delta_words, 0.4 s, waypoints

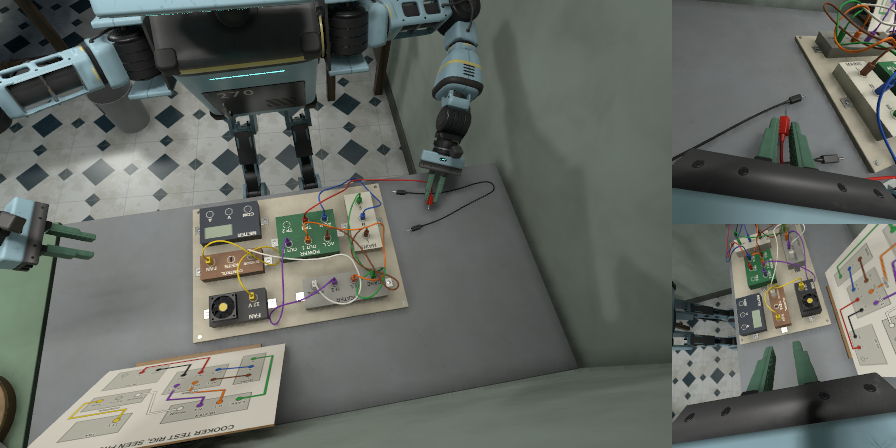R -471 636 235, 57 82 9, 16 0 -99, 25. L 270 883 475, -21 62 -76, -96 1 27, 15. Base. Camera 932, 0 91 40, 100 0 0

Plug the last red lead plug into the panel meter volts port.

R right 0 L left 49 up 56 near 3 tipaway 7 cw 19 tipright 3 close 14 B500500500
